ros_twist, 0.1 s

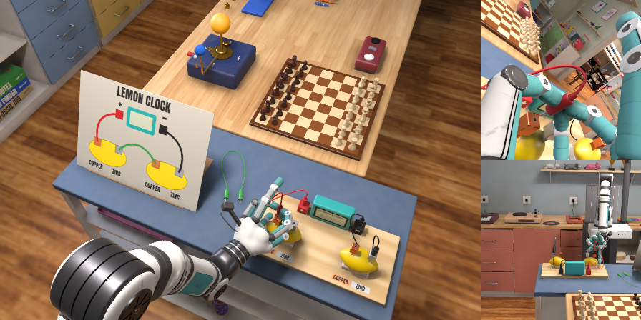R 698 -140 148, 95 -32 0, -32 -94 -10, 9, tips 0 -13 131, 89 -29 145, 7 10 131, -7 10 131, -90 -29 145. Base. Camera 189 -261 1008, 55 26 -79, 42 -91 0

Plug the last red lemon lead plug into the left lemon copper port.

twist: {linear: {x: -0.002, y: 0.004, z: -0.024}, angular: {x: -0.01, y: 0.01, z: -0.04}}
gripper: {position: 0.000}
thumb: {thumb_x: 0.000, thumb_y: 0.000, thumb_z: 0.000}
index: {index_x: 0.000, index_y: 0.000, index_z: 0.000}
middle: {middle_x: 0.000, middle_y: 0.000, middle_z: 0.000}
ring: {ring_x: 0.000, ring_y: 0.000, ring_z: 0.000}
little: {little_x: 0.000, little_y: 0.000, little_z: 0.000}
cmd_vel: {linear: {x: 0.000, y: 0.000}, angular: {z: 0.00}}
